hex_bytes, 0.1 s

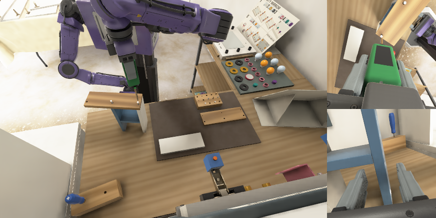R -232 714 473, -7 -1 -100, -100 0 7, 50. L -119 358 401, 0 100 0, -34 0 94, 46. Base. Camera 799, -1 83 56, 100 2 0

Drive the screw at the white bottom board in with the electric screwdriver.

8098028A080080080076E8008008008008008009D7800800800
